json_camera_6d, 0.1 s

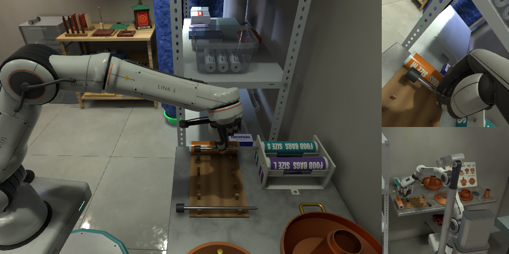R 110 71 873, 19 79 58, 2 -59 81, 5, tips 22 53 176, 34 79 178, 9 80 177, -14 61 79, -31 59 72. Base. Camera 653, -1 -81 -59
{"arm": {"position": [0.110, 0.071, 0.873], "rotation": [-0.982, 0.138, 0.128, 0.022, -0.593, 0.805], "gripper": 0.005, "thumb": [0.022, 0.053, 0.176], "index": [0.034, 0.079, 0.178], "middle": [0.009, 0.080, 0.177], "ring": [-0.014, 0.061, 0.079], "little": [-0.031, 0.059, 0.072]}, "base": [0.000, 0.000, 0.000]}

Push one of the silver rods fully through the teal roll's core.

{"arm": {"position": [0.114, 0.071, 0.873], "rotation": [-0.982, 0.139, 0.129, 0.022, -0.593, 0.805], "gripper": 0.000, "thumb": [0.023, 0.063, 0.173], "index": [0.033, 0.074, 0.176], "middle": [0.009, 0.077, 0.176], "ring": [-0.015, 0.061, 0.079], "little": [-0.031, 0.059, 0.072]}, "base": [0.000, 0.000, 0.000]}
